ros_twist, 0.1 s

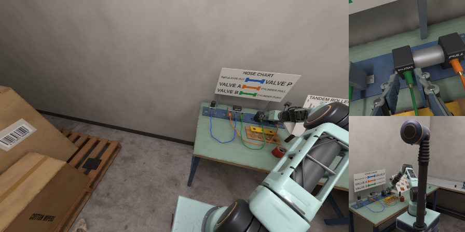R 750 -349 102, 68 0 -73, 0 -100 0, 31. Base. Head 14 45. Camera -1 155 716, 69 17 -70, 25 -97 0

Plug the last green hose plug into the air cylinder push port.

twist: {linear: {x: -0.098, y: 0.067, z: 0.126}, angular: {x: -0.04, y: 0.05, z: -0.01}}
gripper: {position: 0.039}
cmd_vel: {linear: {x: 0.000, y: 0.000}, angular: {z: 0.00}}
head: {pan: 0.00, tilt: 0.00}
